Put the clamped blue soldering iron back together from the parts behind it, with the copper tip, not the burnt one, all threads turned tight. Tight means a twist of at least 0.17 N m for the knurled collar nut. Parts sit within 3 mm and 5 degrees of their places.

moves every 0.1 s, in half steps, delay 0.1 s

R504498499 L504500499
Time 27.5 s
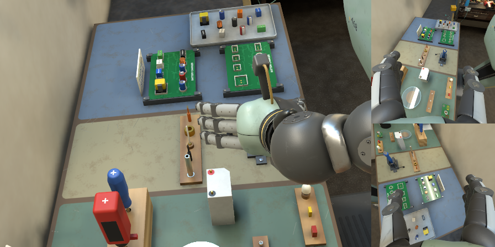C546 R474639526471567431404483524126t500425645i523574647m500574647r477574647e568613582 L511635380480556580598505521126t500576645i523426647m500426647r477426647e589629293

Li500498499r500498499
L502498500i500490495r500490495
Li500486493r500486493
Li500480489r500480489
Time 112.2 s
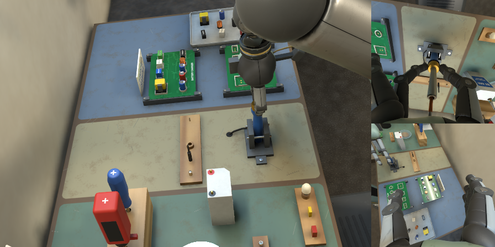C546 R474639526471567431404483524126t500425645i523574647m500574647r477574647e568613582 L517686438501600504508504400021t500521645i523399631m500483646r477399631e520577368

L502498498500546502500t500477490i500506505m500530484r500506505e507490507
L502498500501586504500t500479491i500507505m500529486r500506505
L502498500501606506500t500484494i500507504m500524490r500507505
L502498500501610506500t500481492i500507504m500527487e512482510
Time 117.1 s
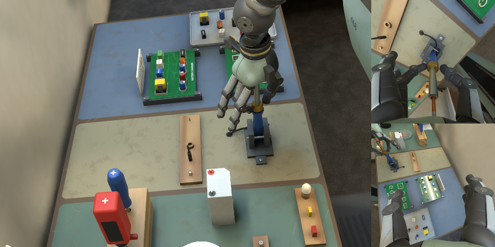C546 R474639527471567431404483524126t500425645i523574647m500574647r477574647e568613582 L517686437501600503586498550026t500523644i523421645m500479646r477419644e537560382

L504448497t500511500i500486492m500489500r500486490
L504430497t500513500i500487491m500488500r500488491e526484463
L504416497t500513500i500489492m500488500r500492493e529484456
L502406498t500513500m500488500e533482459
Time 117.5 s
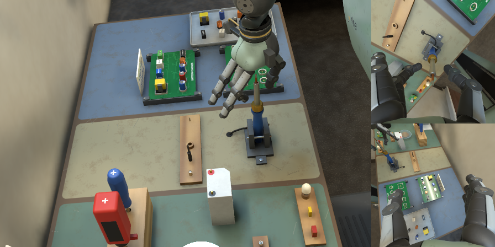C546 R474639527471567431404483524126t500425645i523574647m500574647r477574647e568613582 L517674437500600503586498550049t500534645i523403634m500467646r477401632e542556376

L504404497r500498498e529488460
L507404495i500497497r500496496e528490462
L519410484r500496496e529494456
L536416473e525500447
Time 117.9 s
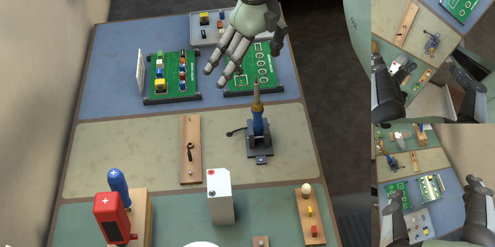C546 R474639527471567431404483524126t500425645i523574647m500574647r477574647e568613582 L517653437500600503586498551069t500544645i523400631m500458646r477401632e549553366

L548434463i500497497r500496496e513510441
L553452458r500496496e511512441
L546472463e508512454
L534482473e498514470
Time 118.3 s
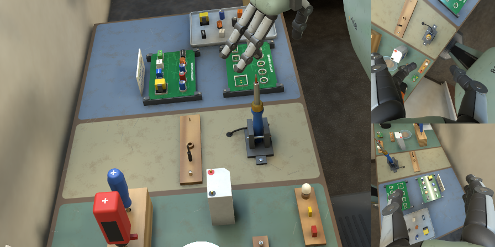C546 R474639526471567431404483524126t500425645i523574647m500574647r477574647e568613582 L527640429500600504586498551069t500544645i523400631m500457646r477402633e554555353

L520490486i500497498r500496496e493510485
Le495504497
L504500497
Lr500496496
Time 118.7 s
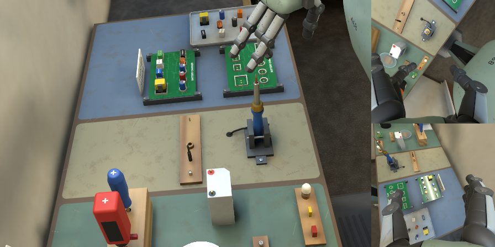C546 R474639527471567431404483524126t500425645i523574647m500574647r477574647e568613582 L530638427501600503586498551070t500544645i523398630m500457646r477402633e554557348

hold
hold
hold
Lr500496496
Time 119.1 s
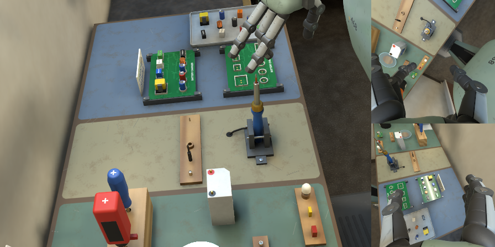C546 R474639526471567431404483524126t500425645i523574647m500574647r477574647e568613582 L531638426501600503586498551070t500544645i523398629m500457646r477402633e554557348

hold
Lr500494494
hold
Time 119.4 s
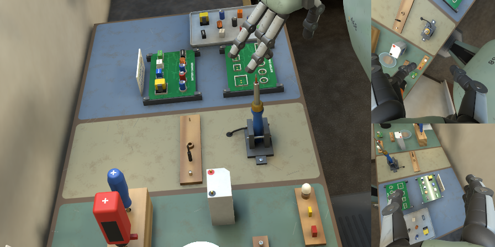C546 R474639527471567431404483524126t500425645i523574647m500574647r477574647e568613582 L530638426501600503586498551070t500544645i523397629m500457646r477402633e554557348

hold
Lr500496496
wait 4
Lr500496496
hold
hold
hold
Lr500496496
hold
hold
hold
Lr500494494
hold
Lr500496496
Lr500496496
hold
Lr500496496
done
